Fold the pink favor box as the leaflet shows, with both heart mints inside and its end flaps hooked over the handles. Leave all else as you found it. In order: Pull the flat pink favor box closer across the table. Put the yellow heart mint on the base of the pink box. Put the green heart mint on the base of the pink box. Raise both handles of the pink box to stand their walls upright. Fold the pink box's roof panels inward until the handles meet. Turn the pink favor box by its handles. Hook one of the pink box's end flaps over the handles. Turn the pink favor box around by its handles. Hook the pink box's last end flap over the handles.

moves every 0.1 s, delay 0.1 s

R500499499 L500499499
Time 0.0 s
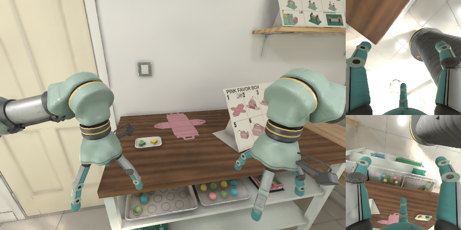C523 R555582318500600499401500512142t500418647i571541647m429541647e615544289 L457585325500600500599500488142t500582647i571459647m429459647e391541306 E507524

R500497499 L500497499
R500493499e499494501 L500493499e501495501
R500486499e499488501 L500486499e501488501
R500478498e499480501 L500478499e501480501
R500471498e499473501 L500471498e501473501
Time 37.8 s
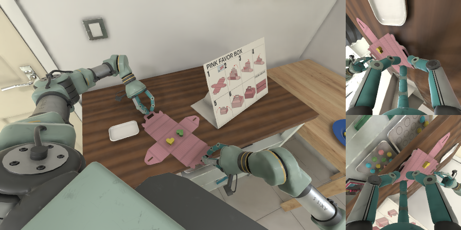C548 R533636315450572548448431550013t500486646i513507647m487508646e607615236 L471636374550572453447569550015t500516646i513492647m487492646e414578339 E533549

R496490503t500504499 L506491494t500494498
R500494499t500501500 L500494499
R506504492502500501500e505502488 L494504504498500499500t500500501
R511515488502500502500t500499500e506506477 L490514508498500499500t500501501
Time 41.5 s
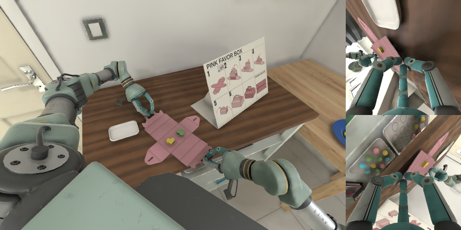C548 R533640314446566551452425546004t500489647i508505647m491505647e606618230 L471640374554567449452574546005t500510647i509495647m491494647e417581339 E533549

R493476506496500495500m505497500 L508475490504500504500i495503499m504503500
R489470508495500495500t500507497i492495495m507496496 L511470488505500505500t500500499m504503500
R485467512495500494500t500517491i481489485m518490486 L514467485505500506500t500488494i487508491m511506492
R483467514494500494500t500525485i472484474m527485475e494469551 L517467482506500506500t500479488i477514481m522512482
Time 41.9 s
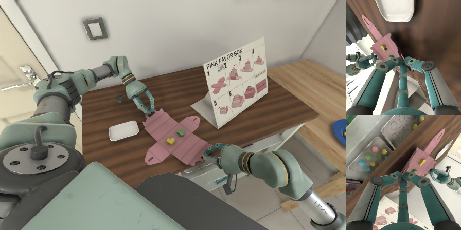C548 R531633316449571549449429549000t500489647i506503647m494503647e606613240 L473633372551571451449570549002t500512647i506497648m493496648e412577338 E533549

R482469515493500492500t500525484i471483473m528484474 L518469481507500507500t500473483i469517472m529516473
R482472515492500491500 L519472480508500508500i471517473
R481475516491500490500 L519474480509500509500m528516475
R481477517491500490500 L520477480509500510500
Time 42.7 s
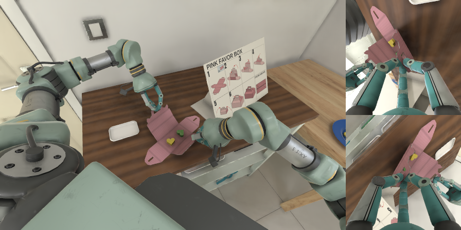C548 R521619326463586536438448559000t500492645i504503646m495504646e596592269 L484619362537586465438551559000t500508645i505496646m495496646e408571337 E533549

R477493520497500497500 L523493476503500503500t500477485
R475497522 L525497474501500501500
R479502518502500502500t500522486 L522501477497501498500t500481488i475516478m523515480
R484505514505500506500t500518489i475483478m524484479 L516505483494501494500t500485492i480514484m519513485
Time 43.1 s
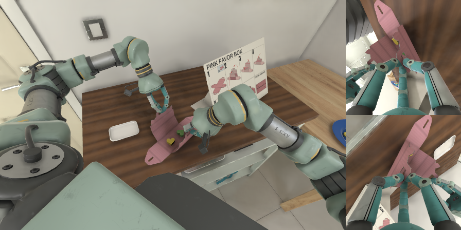C548 R515616333466588533436453561000t500493644i504505646m495505646e589588277 L490617356534588468436547561000t500507645i504495646m495495646e410572338 E533549

R489508509508500509500t500514492i479486483m520487484 L511506489491500492500t500486492i481513485m518512486
R493507506509500510500t500511495i484489488m515489489 L507506492491500491500t500489494i484511488m514510489
R496506503t500507497i489491492m510492493 L505505494493500493500t500493497i489508493m509507494
R498503501t500503499i494494496m505495496 L503503495t500496499i494506496m505505497
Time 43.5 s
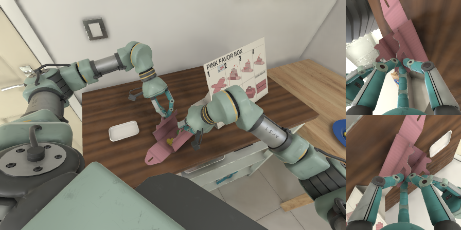C548 R511618336460583539440444557000t500493645i505505647m494505646e588595274 L494618352540583462440556558000t500508645i505495647m494495646e410574337 E533549

R498499501501500501500 L503499496499500499500m506505496
R497495502499500499500 L504495495502500501500i493507495
R496492503497500497500 L505492494503500503500
R495491503497500496500 L505491494504500504500
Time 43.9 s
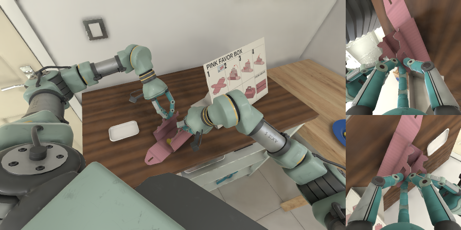C548 R510618337459582539440443557001t500492645i505506647m493506646e586594275 L495618351541582461441557557001t500508646i505494647m493494647e411574338 E533549

L504492495
R500495499 L501495498501500501500
R509497490503500503500 L492497506497500497500
R518498481506500507500 L483498515493500493500
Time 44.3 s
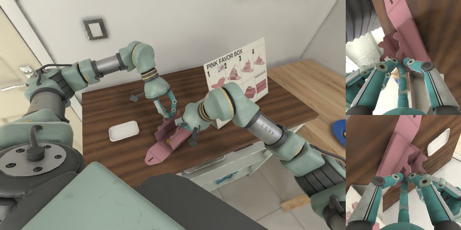C548 R509616337461584537439446558001t500492645i505506647m493506646e586591276 L496617350539584463439554559001t500508646i505494647m493494647e411574338 E533549

R526501474509500510500 L475500523491500490500
R530504471511500512500 L471503526490500489500
R531508470512500512500 L470507527489500488500
R530512471512500512500e530542440 L470511526489500488500
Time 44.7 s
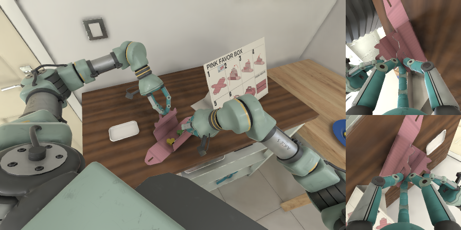C548 R516617331453577544445436553000t500492645i505505647m493505646e596602263 L489617357546577455445564553000t500508646i505495647m493494647e408574336 E533549

R529515472512500512500i493494495m507495496 L472515525489500487500m507506496
R526518474511500512500t500506498i492493494m508494495 L474517523489500488500t500494497i491507494m508506495
R519514480t500506497i491493493m509493494 L482514516t500493496i490508493m509507494
R511508487505500505500t500507497i490492493m510493494 L489508509t500492495i489508492m510507493
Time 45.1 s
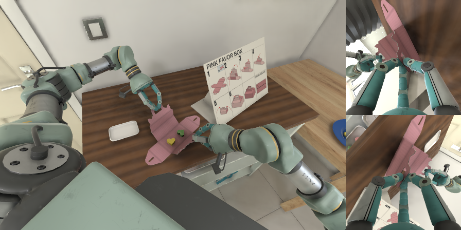C548 R524621323445564553453424544000t500491646i505505647m494505646e602613245 L480621365555564447454577544000t500509646i505495647m494495646e410576337 E533549

Rt500508496i489492492m511493493 Lt500491496i488509492m511507493
Rt500509495i488491491m512492492 Lt500490495i487509491m512508492
Rt500510495i486491491m513492492 Li486509490m513508491
Ri486490490m514491491 Lt500488494i485510490m514509491
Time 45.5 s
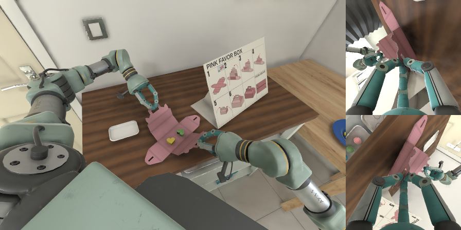C548 R526622322443561555455421542000t500492646i505504646m494504646e603615242 L479623366557561445456579543000t500508646i505496647m494495646e411577337 E533549

Ri486491490m513491491 Lt500489494m513509491
R501499498t500492503i503500501m497501501 Lt500507503i502500501m497499501
R501500498t500458508i538521508m462521508 Lt500544508i538479507m462479507
R501500497t500435503i559533503m441534503 Lt500567503i559467503m441467503
R502500496499500500500t500445499i554531500m447530500 Lt500560497i554470500m447470500
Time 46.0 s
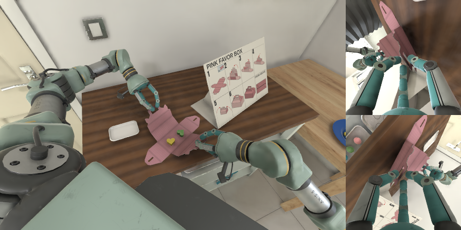C548 R526623321443561555456421542067t500455654i534520654m465520654e603615241 L479623366557562445456579543068t500546654i533480654m465480654e411577337 E533549

R507493492496500497500t500464493i537521492m464521492 Lt500535492i538479492m464479493
R513487487493499492500t500482495 Lt500514495
R521486480491492484500 Li509495496
R527492475490484476500
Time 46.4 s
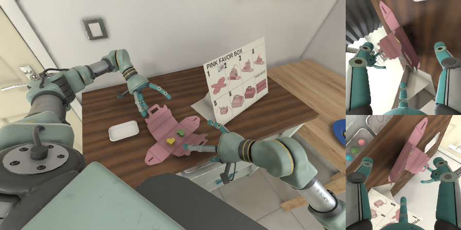C548 R529621318446568550450426545142t500417647i570540647m430541647e606610244 L479623367557562445456579543142t500581647i570460647m430460647e411577337 E533549

R530503472492474471500
R531513470494466469500t500502500
R532521470496461468500t500502500
R531524470497459469500
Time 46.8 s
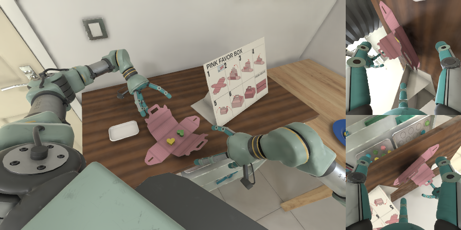C548 R538624309458585530419449530142t500418647i571541647m429541646e615593249 L479623366557562445456579543142t500582647i571459647m429459647e411577337 E533549

R531526470498458469500
R530526470498459470500
R528524472498462472500
R524520476498467476500
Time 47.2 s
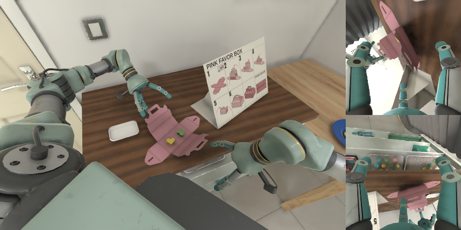C548 R548632300477596514403479491142t500418647i571541647m429541646e619581252 L478623366557562445456579543142t500582647i571459647m429459647e411576337 E533549

R517513483499477483500
hold
hold
hold
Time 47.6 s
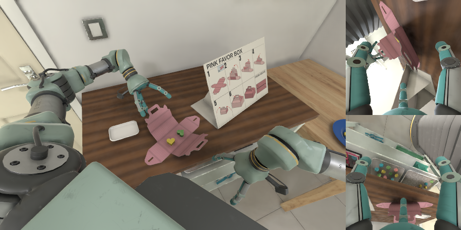C548 R552636296489599510404492472142t500418647i571541647m429541646e619576254 L478623366557562445456579543142t500582647i571459647m429459647e411576337 E533549

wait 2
Rt500498499i502501499m498501499
R500499498500500500500t500491495i508505496m492504496
Rt500482488i517510489m483509489
Rt500477484i521512485m479512485
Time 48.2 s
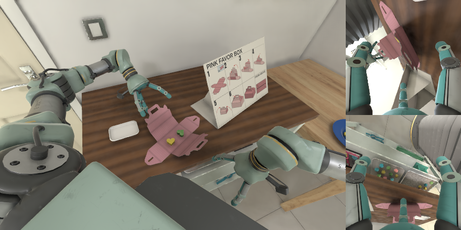C548 R553636296490599510404493472142t500413644i575543645m425543644e619576255 L478623366557562445456579543142t500582647i571459647m429459647e411576337 E533549

Rt500481486i517510486m482510486
R500499499t500490491
hold
Ri502501498
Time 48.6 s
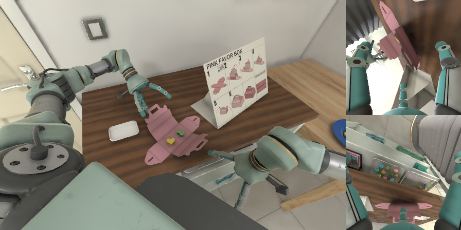C548 R552636296490599510404493472142t500391628i594555630m405554630e619576255 L478623366557562445456579543142t500582647i571459647m429459647e411576337 E533549

hold
R495506503 L507494492499499499500
R486518511e485511514 L519486481498499498500
R476523521e475514524 L530483471497499497500
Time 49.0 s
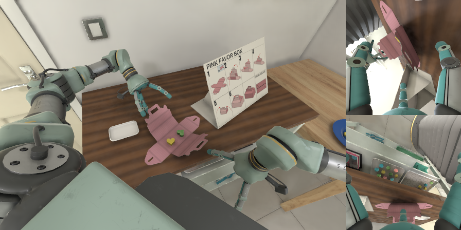C548 R551638297490599510404493472142t500392627i595555629m404555629e618577256 L480622365557561445456579542142t500582647i571459647m429459647e410577337 E533549

R468518528 L536485465
R468506529 L534489466500500499500
R473494524 L529488471502500501500
R480487517 L523487476504500504500
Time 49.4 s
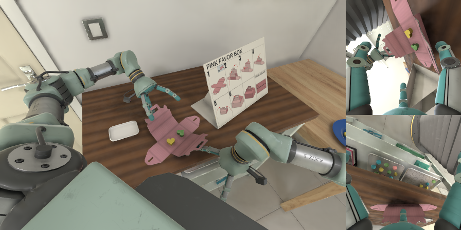C548 R542642306490599509404493472142t500392627i595555629m404555629e609580265 L490618355558560445457580541142t500582647i571459647m429459647e409578335 E533549

R484485513 L521487478507499507500
R487485511 L520489479510499510500
R487487511 L521492479512500512500
R487488511 L522496478513500514500
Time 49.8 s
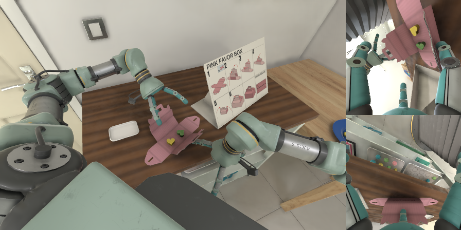C548 R538638310490599510404493472142t500392627i595555629m404555629e605577270 L496615350553569450450572547142t500582647i571459647m429459647e409576336 E533549

R486490511 L523499477514500515500
R486491512 L523501477515500516500
R486492512 L524503477516500516500
R486494512m500501499 L523505477516500517500
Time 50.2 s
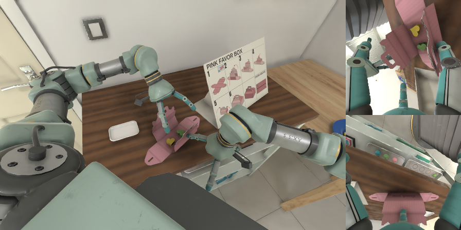C548 R534635314490599510404493472142t500392627i595555629m404555629e601575273 L503616344540583462439555557142t500583647i571459647m429459647e414575339 E533549

R486495512 L523507477516500517500t500499500
R488496510 L520507481514500514500
R492497506 L513504487
R496498503
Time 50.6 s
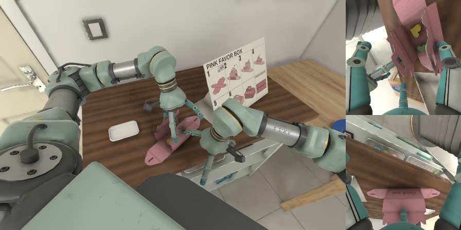C548 R530634318490599510404493472142t500392627i595555629m405555629e596575276 L508619338526593475432536564142t500582646i571459647m429459647e424575344 E533549

hold
Rm498501498
hold
L501499498
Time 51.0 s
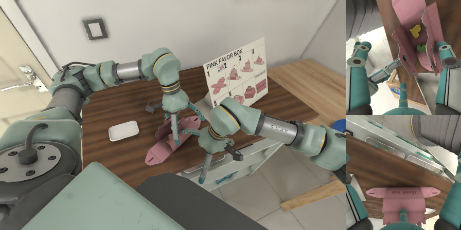C548 R529634318490599510404493472142t500392627i595555629m405555629e596575277 L509619338525594476432535564142t500582646i571459647m429459647e425575344 E533549

L501501498502500502500i493504500m507504500
L501503498504500504500i490506500m510506500
Rm497501498 L500505498506500507500i490505499m509506499
L500506498507500508500i491505499m508505499
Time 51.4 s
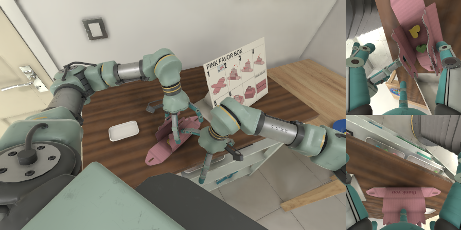C548 R529634318490599510404493472142t500392627i595555629m404555628e596575277 L509620338522595479431531565133t500582646i561465647m439465647e427575345 E533549

Rm498500498 L499506499508500508500i490505499m509505499
L499506500507500507500t500495502i497502501m503502501
L499505500507500506500t500491503i495503502m505503502
L499505500506500506500t500488502i491505501m509505501
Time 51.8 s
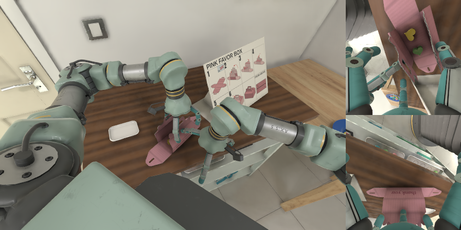C548 R529634318490599510404493472142t500392627i595555629m405554629e596575277 L508622338515598486429520567121t500578648i555468647m445468647e430574347 E533549

L498505500506500506500t500487501i490506501m511506501
Rm498502497 L498504500506500506500t500492500i494504500m506504500
L498504500506500506500t500493499i496502499m504502499
L498503500506500506500t500494499i495503499m504502499
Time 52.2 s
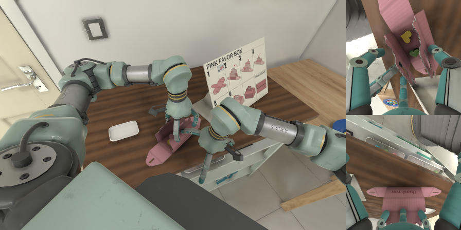C548 R529634318490599510404493472142t500392627i595555629m407554630e596575277 L507624339509599492428512568098t500566649i545474648m455474648e433573347 E533549

Rm496503496 L498503501505500506500t500491499i493504499m507504499
Rm495503495 L498502501505500505500t500494498i508495499m492496499
Rm495503495 L498502501504500505500t500496498i510494500
L498502501504500504500
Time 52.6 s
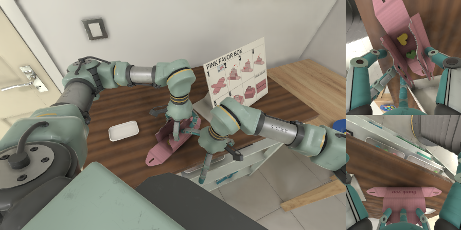C548 R529634318490599510404493472142t500392627i595555629m405555629e596575277 L506626340503600497427504569096t500559646i547472647m452473647e435572348 E533549

Rm495503495 L498501501503500503500
L499500500502500502500m499499500
hold
hold
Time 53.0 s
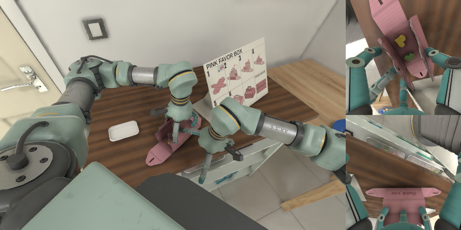C548 R529634318490599510404493472142t500392627i595555629m402557626e596575277 L506626340500600500427500569102t500559646i551470647m448470646e436571349 E533549

Rm499501499
Rm500500499 Lt500500501
hold
Rm501499500 Lt500500501
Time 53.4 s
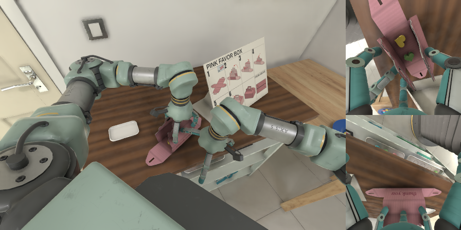C548 R529634318490599510404493472142t500392627i595555629m405555629e596575277 L506626340500600500427500569103t500559646i551470647m448470646e436571349 E533549

hold
hold
hold
R501498497500500499500m495503495 Lt500499500m501501500
R509496490499500498500m494503495 L499499499t500490500i493504500m509505500
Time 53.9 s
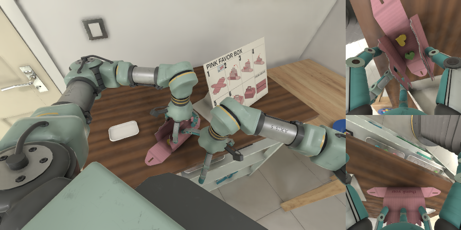C548 R529634318490599510404493472142t500392627i595555629m407554631e596575277 L506626340500600500427500569103t500560647i551470647m448470646e437571349 E533549

R517494482498500497500m494504494 L498499500t500499500i490506500m511506500
R525492475497500497500m495503495 L497499501t500501500i490506500m511506500
R528493471497499497500m499500500 L497499501i490506500m511506500
R530494470497499497500m501499501 Li490506500m510506500
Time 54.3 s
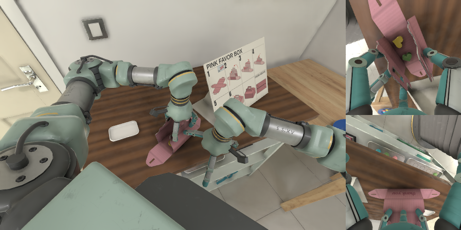C548 R534633314492599508404495472142t500392627i595555629m402557626e601572274 L505626341500600500427500569087t500558647i543475647m459476646e436571349 E533549

R530495470497500497500 Li490506500m510506500
R530496471497500497500 Li489506500m510506500
R530498471497500497500 L499499499i489506500m510506500
R530500470497500497500 Li489507500m510506500
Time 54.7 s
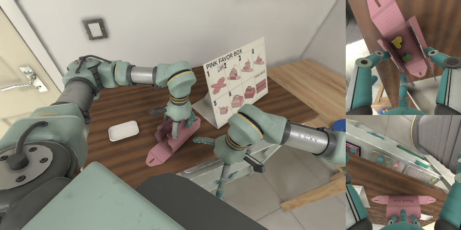C548 R543632305495600505404497472142t500392627i595555629m404555628e608570268 L505626341500600500427500569070t500559647i531482647m470482647e435571349 E533549

R530501470497500497500 Li489507500m510506500
R530502470497500496500 L500499499i488507500m511506500
R528503472497500497500 Lt500497500i494504499m506504500
R521502479497500497500 Lt500486499i489507493m509506494
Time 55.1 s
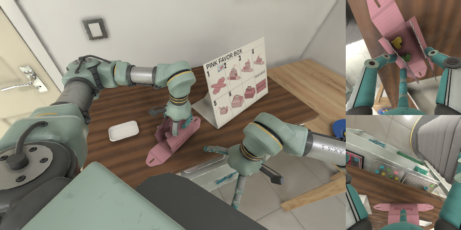C548 R552632296499600502404499472142t500392627i595555629m404555628e615569261 L504626341500600500427500569052t500559647i519489648m482489647e435571349 E533549

R512501487 Lt500475497i481512486m518511487
R505500494499500499500 L499499499t500470495i475515481m524514481
Lt500479496i483510487m517510487
L499498500t500480494i480510489m521510489
